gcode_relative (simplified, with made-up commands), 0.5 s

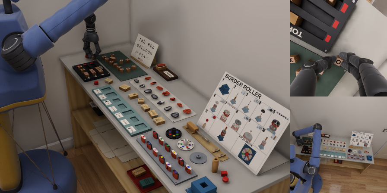R 514 290 36, 0 3 -100, -62 78 3, 10, tips 0 -18 177, 15 11 177, -15 18 178. Base. Camera 147 -1937 1065, 27 81 -52, 95 -32 0

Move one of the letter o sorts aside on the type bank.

G91 G1 X-1.0 Y0.0 Z-6.1 A-0.8 B0.8 C0.5 S7.7
M100 (thumb) 0.0 -1.1 -0.2
M100 (index) 0.0 1.6 0.6
M100 (middle) 0.0 1.3 0.4
